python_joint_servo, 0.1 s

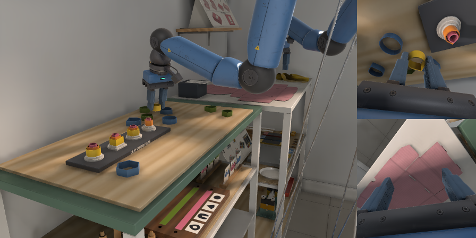R joints 7 29 85 0 -114 -7, 591 -276 152, 0 0 -100, 0 100 0, 94. L joints 29 4 109 6 -98 -22, 461 396 89, 26 2 -96, -8 100 0, 33. Torso joints 773. Base. Camera -490 789 335, 86 -43 -28, -45 -89 -2
right.servo_j([0.119, 0.512, 1.483, 0.001, -1.996, -0.118])
right.gripper.move(0.094)
left.servo_j([0.499, 0.063, 1.902, 0.110, -1.719, -0.384])
left.gripper.move(0.033)
torso.move(0.773)
base.move(0.000, 0.000, 0.000)

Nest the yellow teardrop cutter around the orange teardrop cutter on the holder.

right.servo_j([0.119, 0.513, 1.481, 0.000, -1.994, -0.119])
left.servo_j([0.645, 0.037, 1.926, 0.154, -1.747, -0.595])
left.gripper.move(0.028)
